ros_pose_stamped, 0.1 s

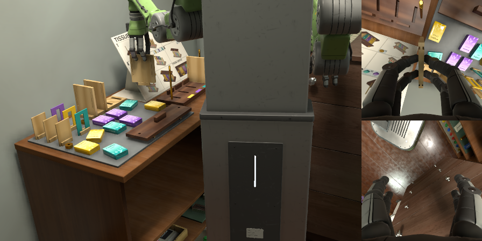R 368 -195 149, -1 0 -100, 87 50 0, 126, tips 18 -74 147, 18 74 147, -18 74 147, -18 -74 147. L 452 474 203, 0 1 -100, -100 7 0, 5, tips 18 9 147, 18 -12 147, -18 -11 146, -18 9 146. Base. Camera -1168 -39 672, 89 20 -41, 19 -98 -7
right_pose: {position: {x: 0.3684, y: -0.1947, z: 0.1488}, orientation: {x: -0.500, y: -0.866, z: 0.001, w: 0.002}}
right_gripper: {position: 0.1261}
right_thumb: {thumb_x: 0.0184, thumb_y: -0.0738, thumb_z: 0.1467}
right_index: {index_x: 0.0184, index_y: 0.0737, index_z: 0.1467}
right_middle: {middle_x: -0.0184, middle_y: 0.0737, middle_z: 0.1467}
right_ring: {ring_x: -0.0184, ring_y: -0.0737, ring_z: 0.1467}
left_pose: {position: {x: 0.4520, y: 0.4744, z: 0.2028}, orientation: {x: -0.680, y: 0.733, z: 0.003, w: 0.003}}
left_gripper: {position: 0.0047}
left_thumb: {thumb_x: 0.0184, thumb_y: 0.0090, thumb_z: 0.1466}
left_index: {index_x: 0.0184, index_y: -0.0117, index_z: 0.1467}
left_middle: {middle_x: -0.0184, middle_y: -0.0113, middle_z: 0.1464}
left_ring: {ring_x: -0.0184, ring_y: 0.0095, ring_z: 0.1464}
base: {forward: 0.0000, left: 0.0000, turn_left: 0.000}

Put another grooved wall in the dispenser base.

right_pose: {position: {x: 0.3686, y: -0.1945, z: 0.1487}, orientation: {x: -0.500, y: -0.866, z: 0.001, w: 0.003}}
left_pose: {position: {x: 0.4855, y: 0.4268, z: 0.2029}, orientation: {x: -0.680, y: 0.733, z: 0.001, w: -0.001}}
left_gripper: {position: 0.0000}
left_thumb: {thumb_x: 0.0184, thumb_y: -0.0030, thumb_z: 0.1411}
left_index: {index_x: 0.0184, index_y: 0.0063, index_z: 0.1383}
left_middle: {middle_x: -0.0184, middle_y: 0.0053, middle_z: 0.1389}
left_ring: {ring_x: -0.0184, ring_y: -0.0068, ring_z: 0.1390}
